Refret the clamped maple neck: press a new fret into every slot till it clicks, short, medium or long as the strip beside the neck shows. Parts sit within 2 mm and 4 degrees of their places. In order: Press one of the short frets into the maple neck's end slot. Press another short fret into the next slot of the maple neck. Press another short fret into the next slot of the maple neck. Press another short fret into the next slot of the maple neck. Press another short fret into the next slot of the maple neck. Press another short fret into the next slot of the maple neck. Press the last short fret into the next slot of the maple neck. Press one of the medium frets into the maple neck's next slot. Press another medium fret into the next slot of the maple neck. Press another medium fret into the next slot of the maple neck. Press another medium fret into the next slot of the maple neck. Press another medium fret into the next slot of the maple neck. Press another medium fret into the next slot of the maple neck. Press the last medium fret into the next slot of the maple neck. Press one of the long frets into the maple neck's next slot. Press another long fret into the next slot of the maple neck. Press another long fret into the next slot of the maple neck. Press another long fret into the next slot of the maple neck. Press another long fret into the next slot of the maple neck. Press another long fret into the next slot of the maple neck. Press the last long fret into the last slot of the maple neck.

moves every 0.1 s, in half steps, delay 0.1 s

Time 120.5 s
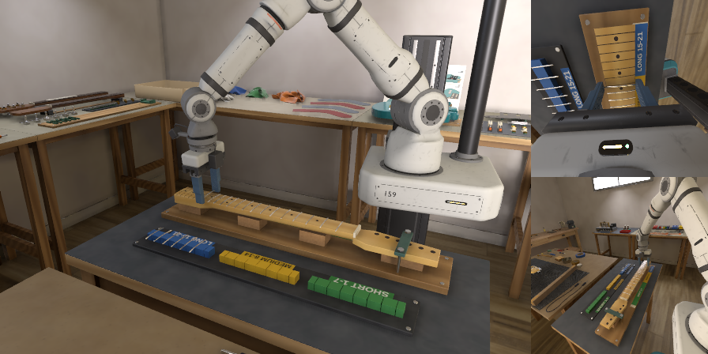C521 R465600476504600509545490589057e530479489

R504504504489500505500
R501506501484500507500
R500508500489500505500
R500508500
R501512499
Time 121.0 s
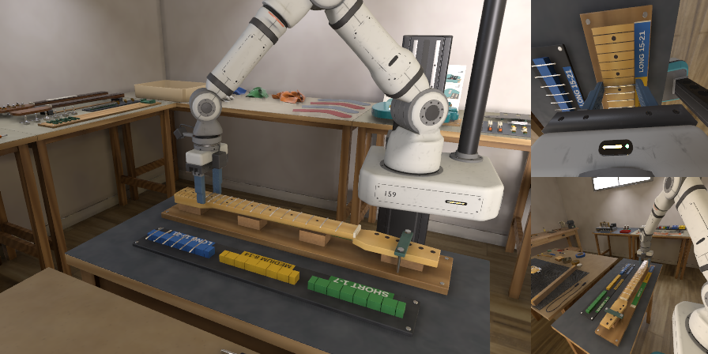C521 R465601476500600500545500589057e531477492

R501518499
hold
hold
R503508500
R503500500
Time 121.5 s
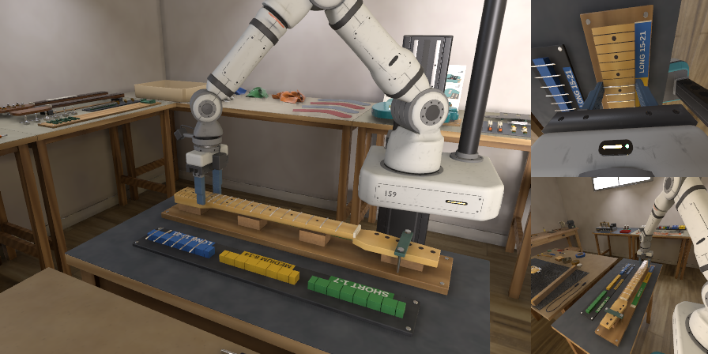C521 R465601476499600500545500589057e531478492

R503496500
hold
hold
R503494500500500500512
hold
hold
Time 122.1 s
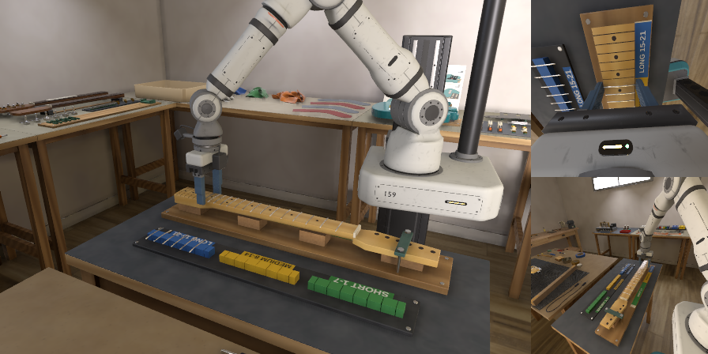C521 R466601476500600500545500589062e531478492

hold
R497498500
R499484499
R500468492
R502464459
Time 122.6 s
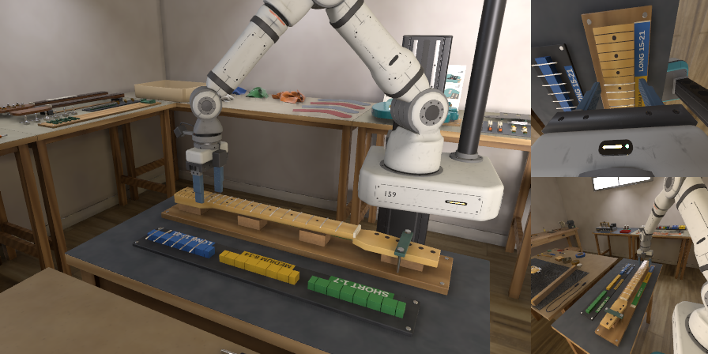C521 R465599476500600500545500589069e532477492

R501474424
R501490398
R500500391
R500510391
R500520391
